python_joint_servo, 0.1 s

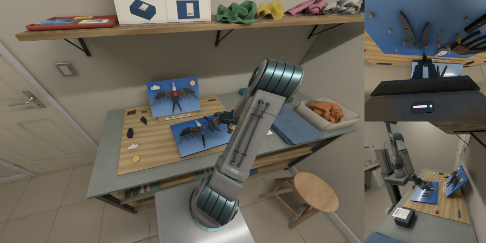R joints 48 34 9 122 87 35 36, 526 -209 920, 65 28 -70, -40 92 -1, 12. Torso joints 532. Base. Head -14 47. Camera 1 130 1543, 66 -17 -73, -25 -97 0
arm.servo_j([0.830, 0.585, 0.150, 2.132, 1.526, 0.616, 0.621])
arm.gripper.move(0.012)
torso.move(0.532)
base.move(0.000, 0.000, 0.000)
head.move(-0.253, 0.821)

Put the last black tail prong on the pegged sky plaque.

arm.servo_j([0.902, 0.518, 0.138, 2.338, 1.663, 0.658, 0.401])
arm.gripper.move(0.000)
head.move(-0.252, 0.822)
